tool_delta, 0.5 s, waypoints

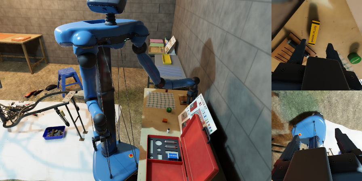R -198 885 765, 0 100 0, -93 0 -37, 94. L 540 890 1305, -1 100 0, -84 -1 -55, 56. Base. Camera 980, 1 51 86, 100 -2 0

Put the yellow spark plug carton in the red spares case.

R500500500 L508488514501500500500 B500500500
